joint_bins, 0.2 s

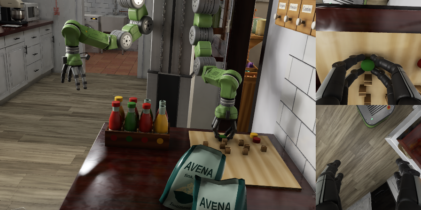R joints 24 -31 84 56 127 139 42, 418 -350 164, 0 0 -100, 49 87 0, 126, tips 18 -74 147, 18 74 147, -18 74 147, -18 -74 147. L joints 29 -7 31 74 138 122 34, 422 387 23, 0 1 -100, -25 97 1, 11, tips 18 12 147, 18 -16 147, -18 -16 146, -18 14 146. Torso joints 835. Base. Camera 1736 460 604, -91 -26 -33, -30 95 6

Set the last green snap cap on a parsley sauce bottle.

128 128 128 128 128 128 128 255 128 128 128 128 128 128 128 128 128 128 128 128 128 126 132 130 125 134 125 28 128 128 128 128 125 128 128 128 128 128 126 128 128 128 128 128
